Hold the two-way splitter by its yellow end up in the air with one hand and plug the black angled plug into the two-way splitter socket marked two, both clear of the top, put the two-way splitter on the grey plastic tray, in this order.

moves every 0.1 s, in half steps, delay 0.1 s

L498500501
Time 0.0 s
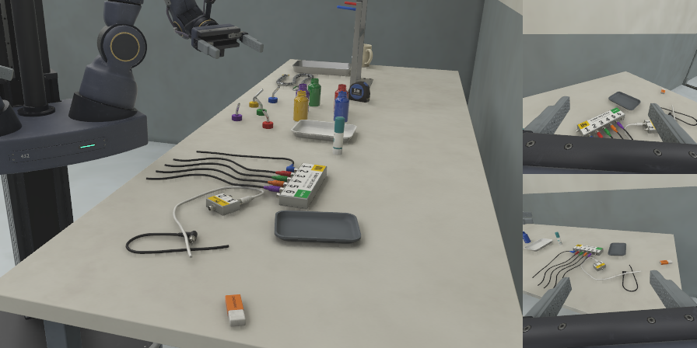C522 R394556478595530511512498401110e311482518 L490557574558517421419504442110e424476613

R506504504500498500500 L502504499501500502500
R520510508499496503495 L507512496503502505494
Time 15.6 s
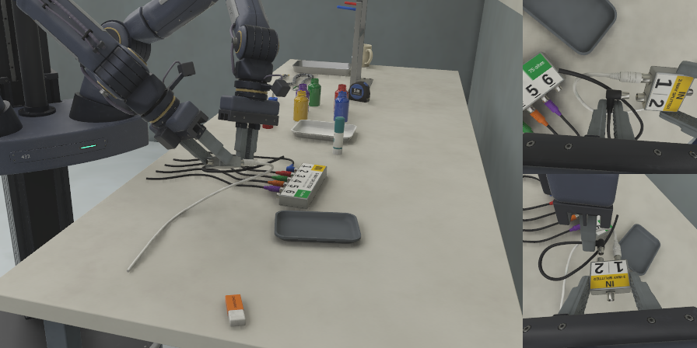C522 R484594491568572516556463426054e384507507 L494601506491596474417479449009e483511591

hold
L496498500
L495496498
L492496497
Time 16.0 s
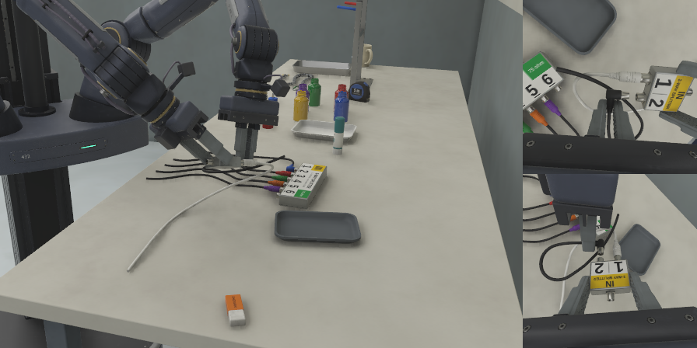C522 R484594491568572516556463426054e384507507 L494601506491596474417479449009e483511591

L490496498498500501500
L489496496
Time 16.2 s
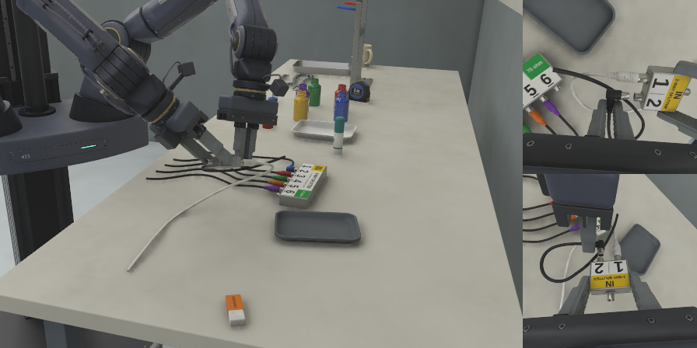C522 R484594491568572516556463426054e384507507 L493601506491596474417478449009e483511590

L489496496
L489496496
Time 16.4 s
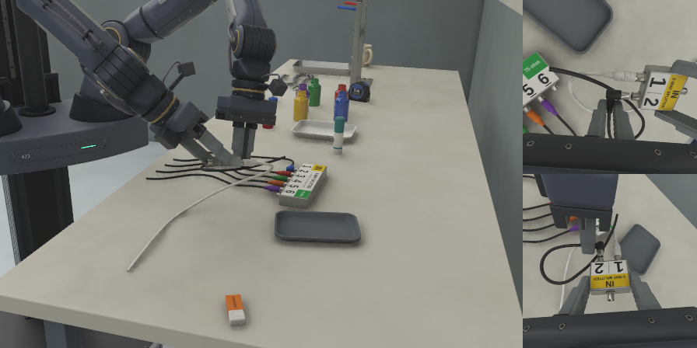C522 R484594491568572516556463426054e384507507 L492601505491596473417478449009e483511590

L492496497
L493496499498502501500
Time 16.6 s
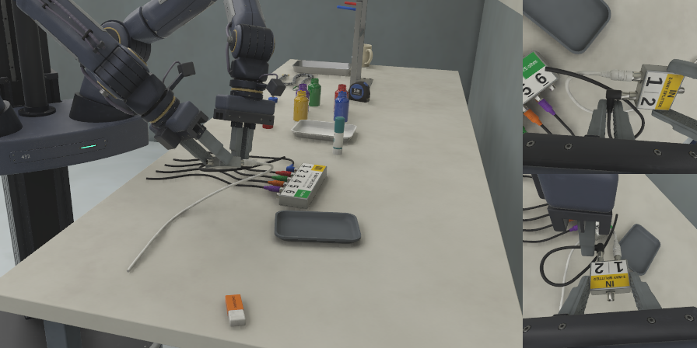C522 R484594491568572516556463426054e384507507 L492601505491596473417478449009e483511590

R499498503 L492496497
R500500504501500497500
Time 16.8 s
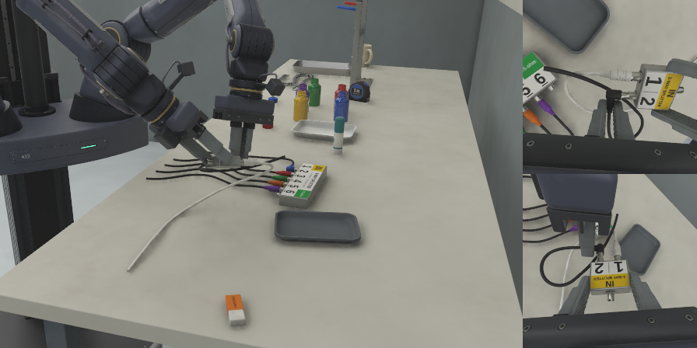C522 R483594491568572516556464426054e384507507 L491601505490596473417477450009e483511590

R501500506 L491496495498502501500
L491496495498504501500
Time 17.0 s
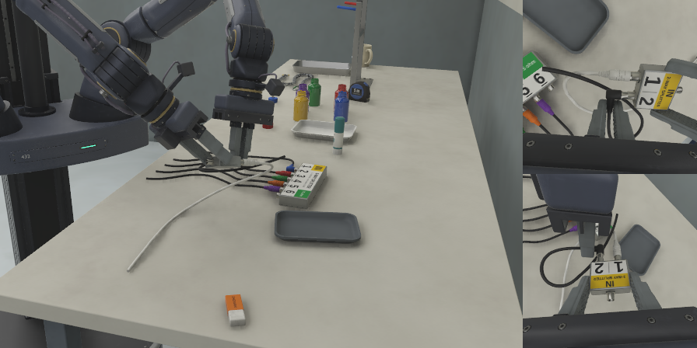C522 R483594491569571516556463426054e384507506 L491601505490596473417477450009e483511590

R502498508 L490494494
hold
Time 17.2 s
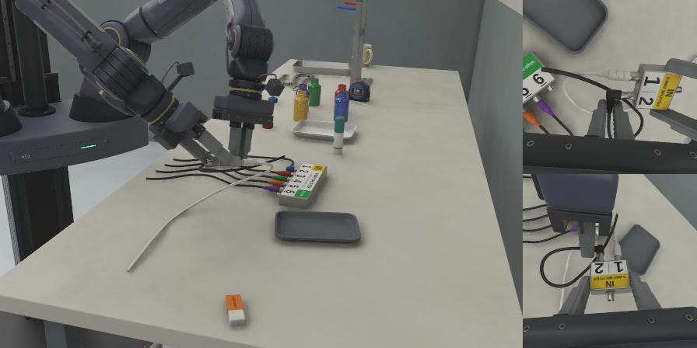C522 R483594491569571516556463426054e384507506 L491601505490596473416477450009e483511590

hold
L491496495
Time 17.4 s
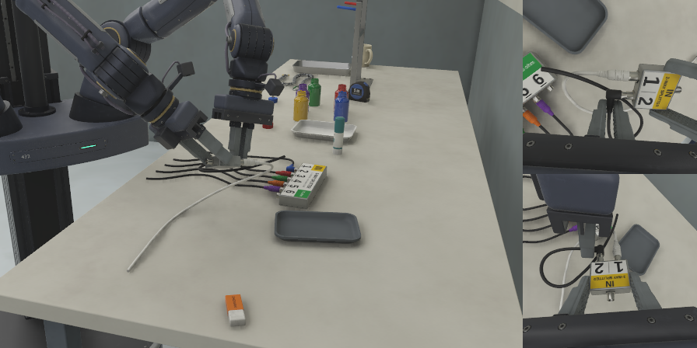C522 R483594491569571516556463426054e384507506 L491601504490596473416477450009e483511590

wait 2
L488496495
R504500509504498498500 L488494493498504501500
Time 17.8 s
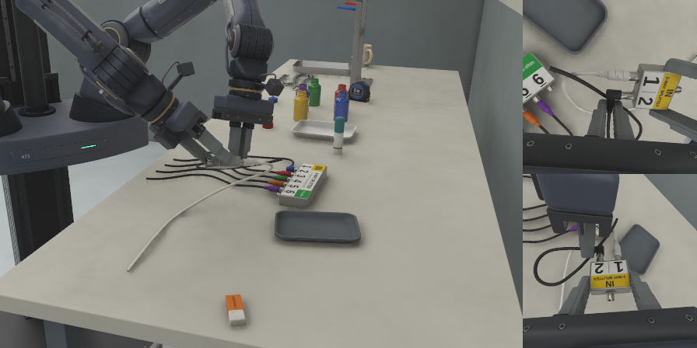C522 R483594491568571516556463426054e384507506 L491601504490596473416477450009e483511590

R505500511 L485494492
L484494490496506502500
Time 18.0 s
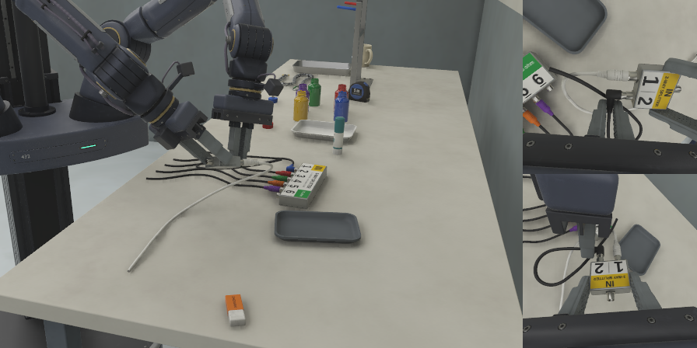C522 R483594491568571517556463426054e384507506 L491601504490596473416478451009e483511590

R506500513 L482492491
R507500514 L481492489496508502500
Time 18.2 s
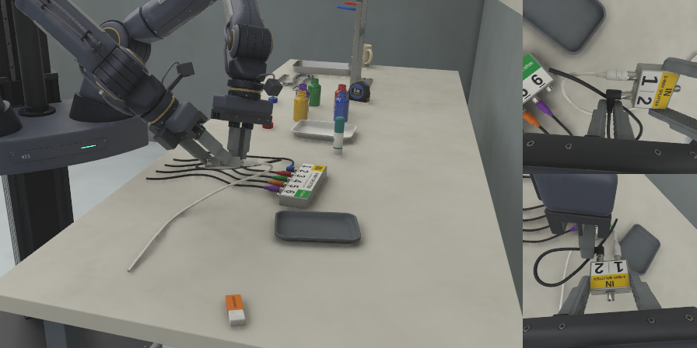C522 R483594490568571516556463426054e384507506 L490600504490596473416478451009e483511590

R508500516 L480492487496510502500
L480492487
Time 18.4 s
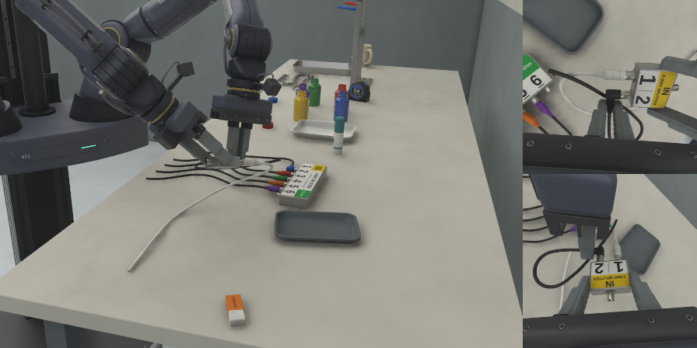C522 R483594491568571516556463426054e384507506 L490600504490596474414478453009e483511590

R508500516 L483492488495506503500
hold
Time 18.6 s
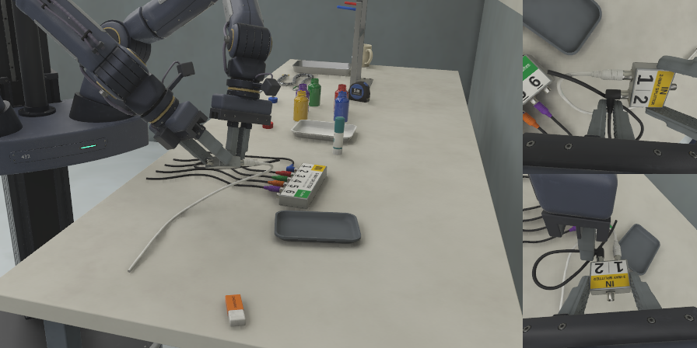C522 R483594491568571516556463426054e384507506 L490600504490596474414478454009e483511590

L484494490
hold
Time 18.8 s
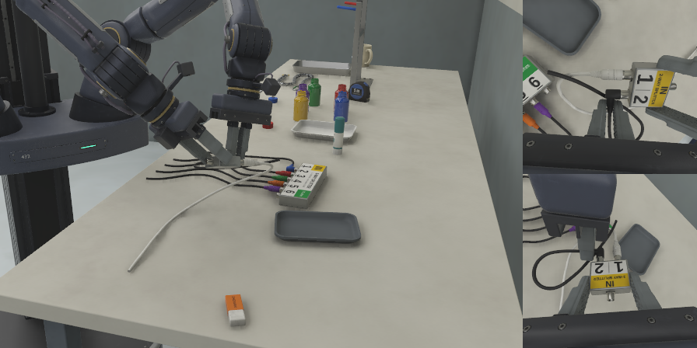C522 R483594491568571516556463426054e384507506 L490600504489596473414477454009e483511590

hold
R507500514 L485494492496504502500
R506500513 L488494493498500501500
R504500507 L491496495498496501500
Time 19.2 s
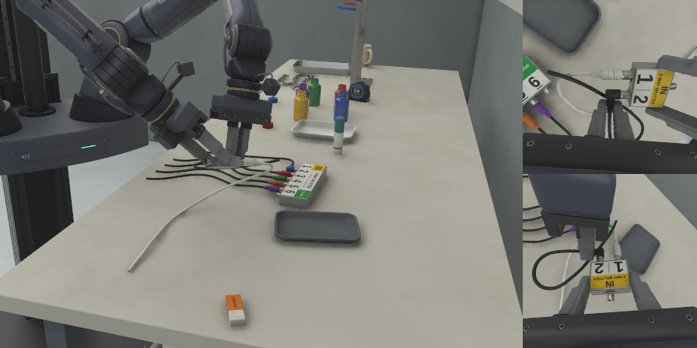C522 R483594491568571516556463426054e384507506 L490600504489596473414478454009e483511590

R499498503502500499500 L496498497500494500500
R496498500500500500500 L500498500501494502500
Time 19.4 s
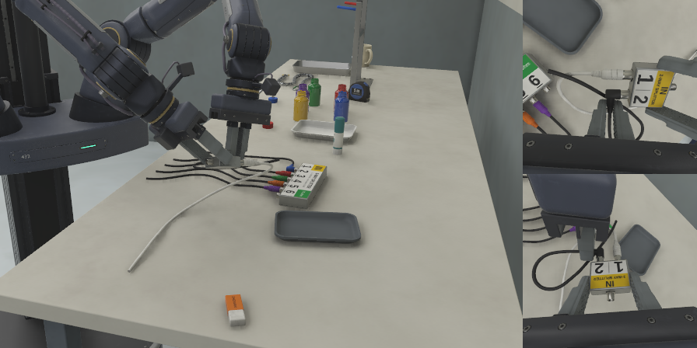C522 R483594490568571517556463426054e384507506 L489600504490596473415478452009e483511590

R495498498 L502498504501494502500
R495498498500500500500 L503500505
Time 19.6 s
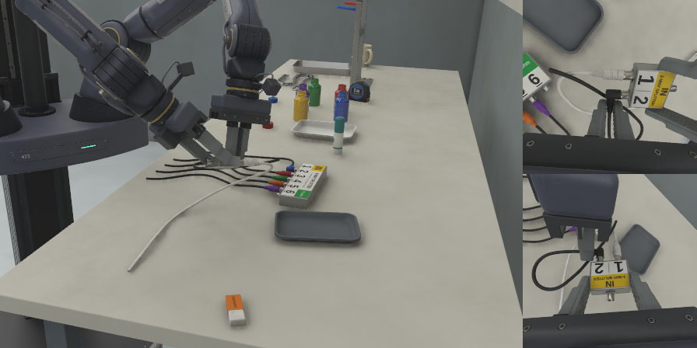C522 R483594490568571516556463426054e384507506 L489600504490596473416477450009e483511589

hold
L504500503501498497500
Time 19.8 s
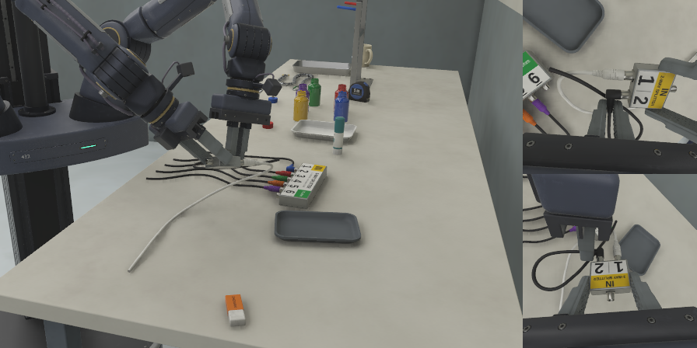C522 R483594491568571516556463426054e384507506 L489600504489596473417477450009e483511590

hold
hold
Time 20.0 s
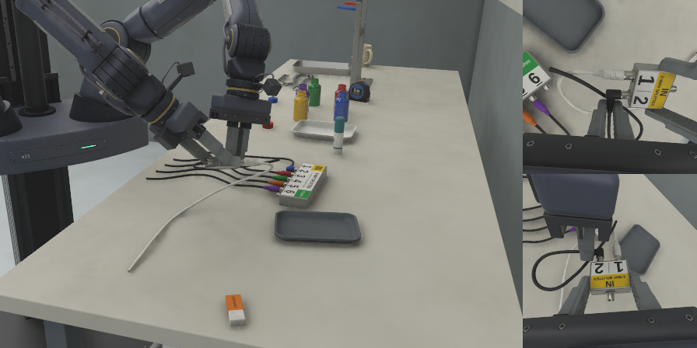C522 R483594490568571516556463426054e384507506 L490600504490596473417477450009e483511590

R496498500 L501498502500498500511
R496498502 L498498501
R496498502
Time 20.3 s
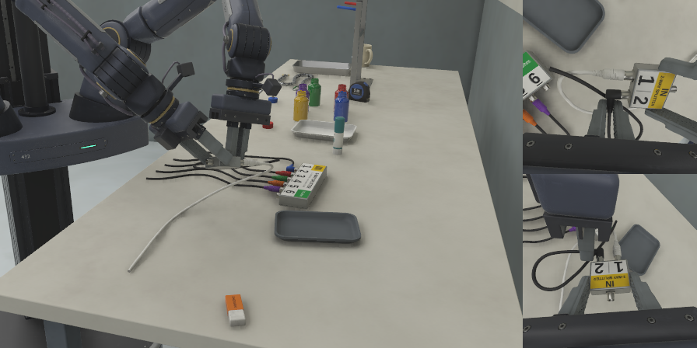C522 R484594490568571516556463426054e384507506 L490600504490596473417477450011e483511590

hold
hold
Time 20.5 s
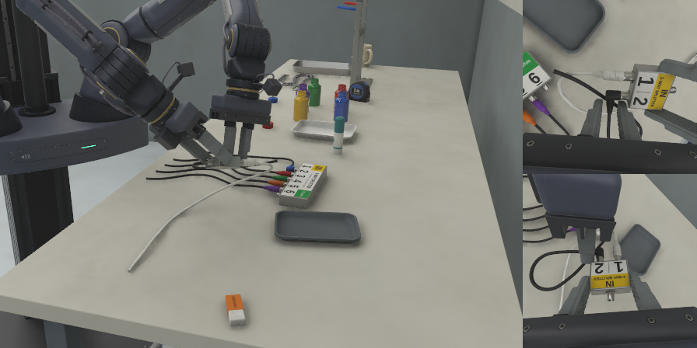C522 R483594491568571516556463426054e384507506 L490600504490596473417477449020e483511589

hold
L498494501
L499488503
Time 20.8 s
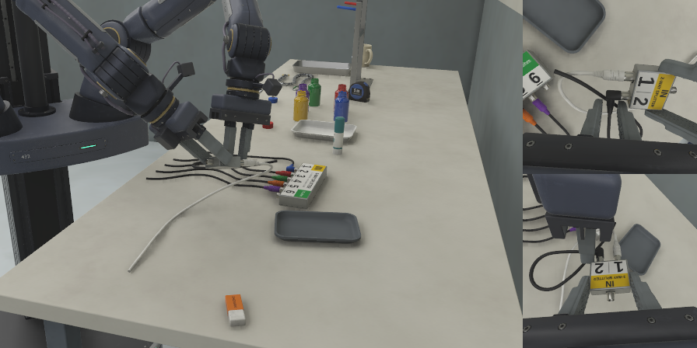C522 R483594491568571516556463426054e384507506 L490600504490596473417477449020e482511590

L499480507
L501472511
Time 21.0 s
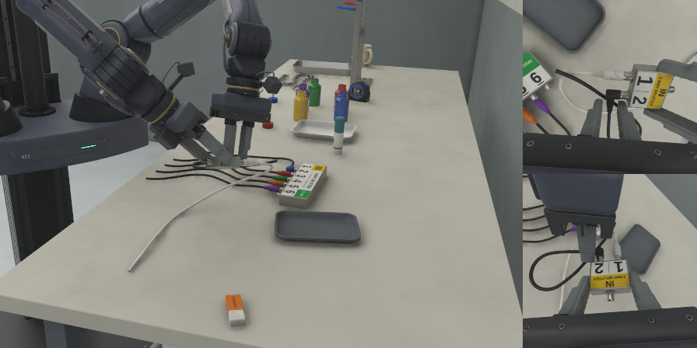C522 R483594491568571516556463426054e384507506 L490599504490596473417477449020e482510590

L504464513
R498498501 L507460514
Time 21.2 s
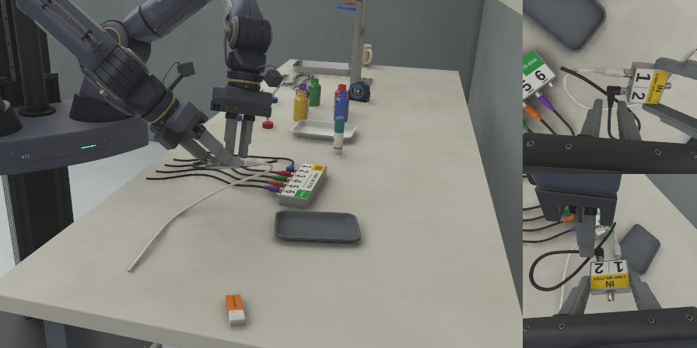C522 R483594491568571516556463426054e384507506 L490596505490596473417477449020e482509591

R504500500504504498500 L509456522
R513504500508508498500 L511458532
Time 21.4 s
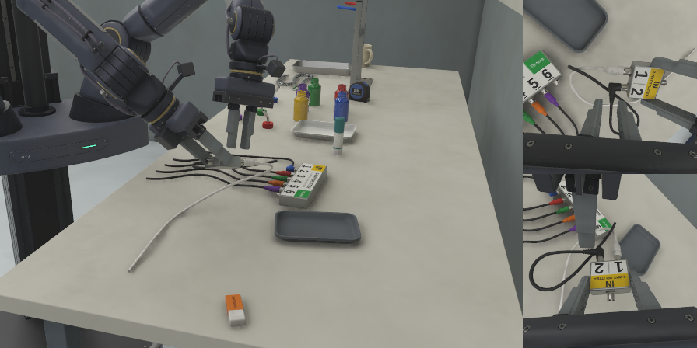C522 R484594491568571516556463425054e384507506 L491591507490596473417477449020e480507593

R528508502513514498500 L513464545
R538512501519520497500 L514472556500502500500
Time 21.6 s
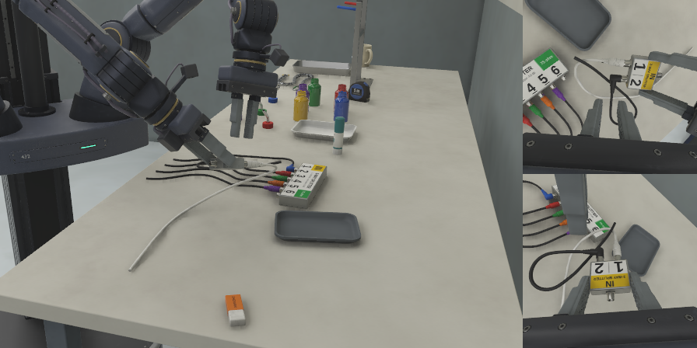C522 R486595491569570516553466422054e385508506 L493587511490596473417477449020e479505597

R547516501522524496500 L512476565
R551516500522526496500 L511480568
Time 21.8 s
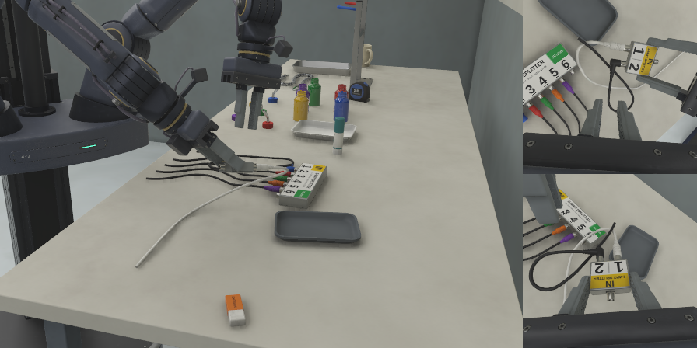C522 R491597491571569516546472416054e388511506 L495585517490596473417477450020e477503602

R550516498522526496500 L508484561
R549516496522528496500 L506486553e488494539
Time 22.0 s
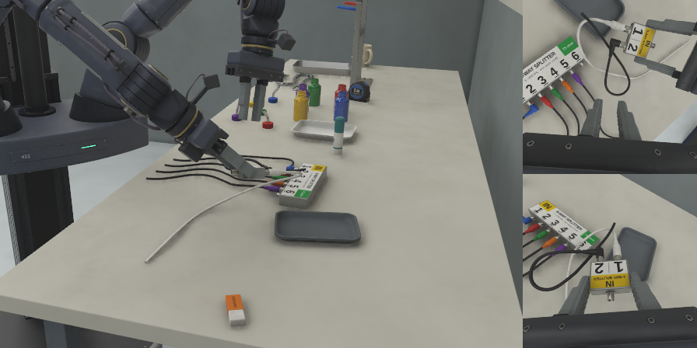C522 R498599490574566514535481408054e393518507 L497582526490596473417477450020e473499609

R548516494522528496500 L504490536e496500529
R548516494522526496500 L502494521e498500514
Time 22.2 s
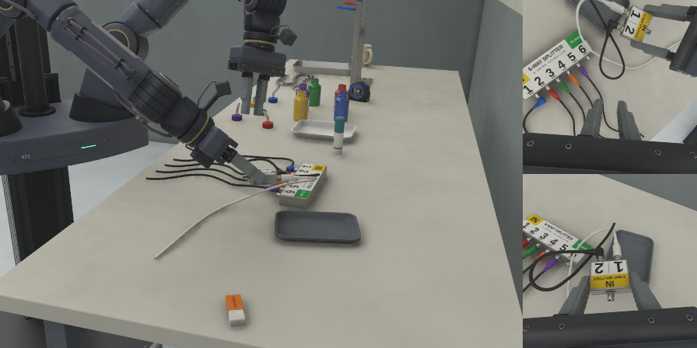C522 R502601490576564512527486405054e395520508 L497581529490596473417477450020e472499612

R545518491522524496500 L498496510
R542518491520522495500
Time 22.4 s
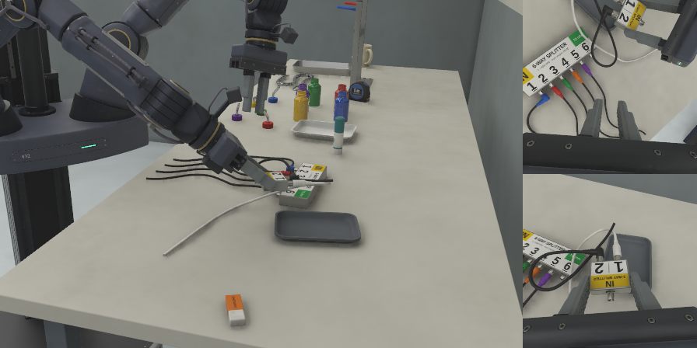C522 R508603489577562510518494402054e399525509 L498581531490596473417477450020e472498614

R539520488513520496500
R535524485508518498500
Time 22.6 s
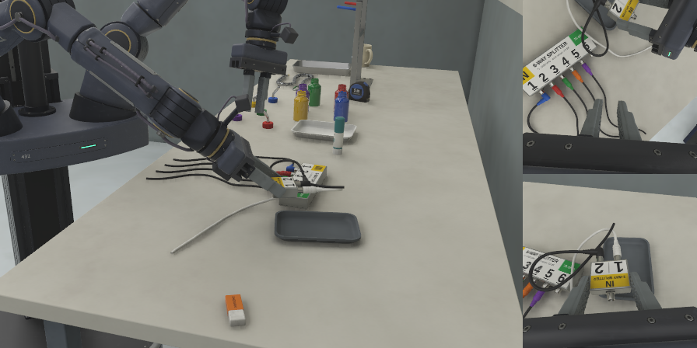C522 R513605488579561508510501400054e402531510 L498581531490596473417477450020e472498614

R529526486504516498500
R523526484499512498500
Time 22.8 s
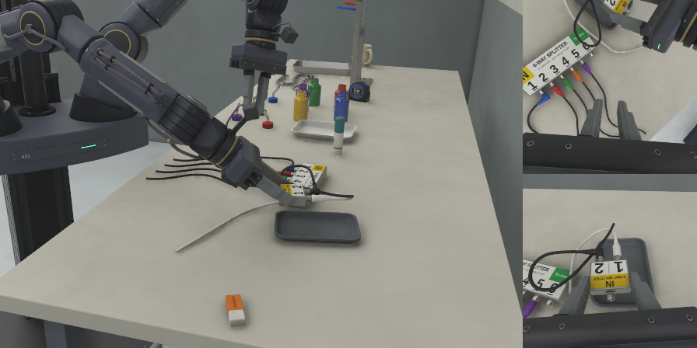C522 R517608486580560505503504400054e405536512 L498581531490596473417477450020e472498614

R518526482496508497500
R512524483495506498500
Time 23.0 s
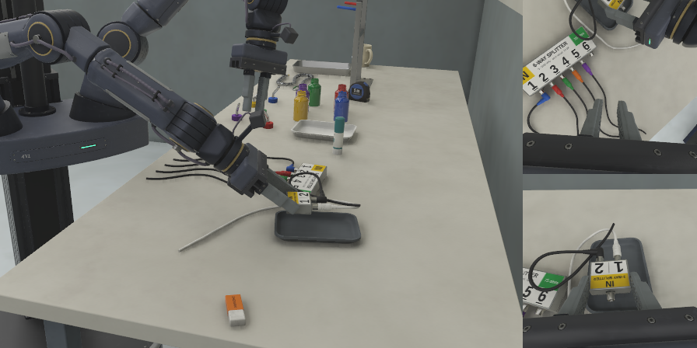C522 R520612484580560501499503400054e407544513 L498581531490596473417477450020e472498614

R507516488495504498500
R504506494
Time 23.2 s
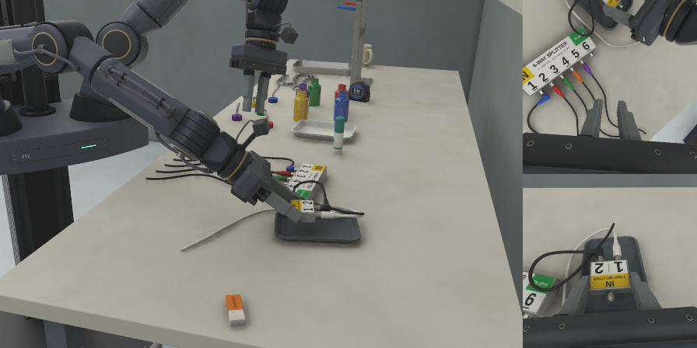C522 R521614482580560499498501400054e408547514 L498581531490596473417477450020e472498614

R499502498497502499500
hold
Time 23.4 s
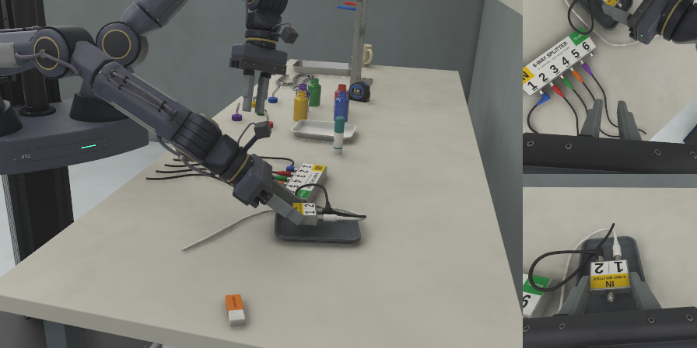C522 R521615482580560498497500400054e408549514 L498581531490596473417477450020e472498614

hold
hold
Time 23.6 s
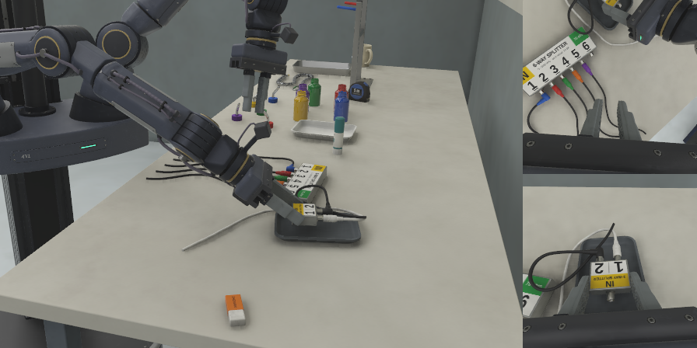C522 R521615482580560497496500400054e409549514 L498581531490596473417477450020e472498614

R498500501
R498502501
R496506500
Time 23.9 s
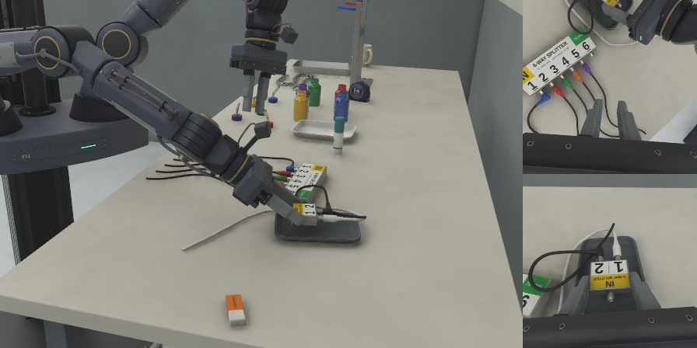C522 R521615482580560497497500400054e409549514 L498581531490596473417477450020e472498614

R497508499502500499500
R498510501
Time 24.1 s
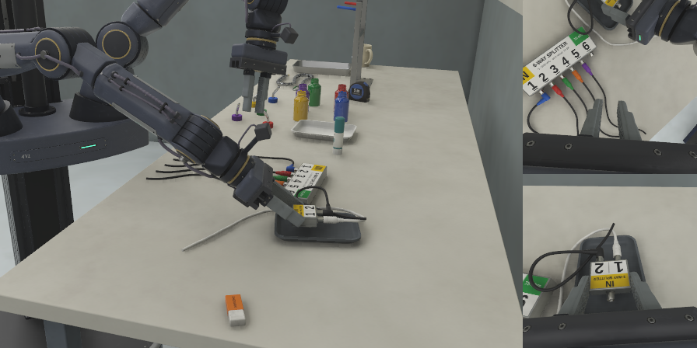C522 R521617482580560497496500400054e409551514 L498581531490596473417477450020e472498614

R498510501500500500500
R498510501
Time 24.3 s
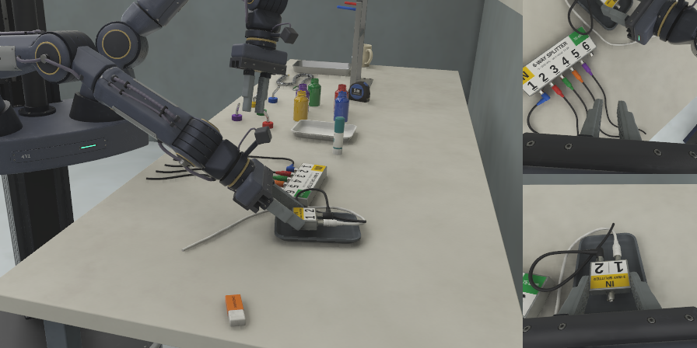C522 R521618482580560498496501400054e409552514 L498581531490596473417477450020e472498614

R496510502
R496506500
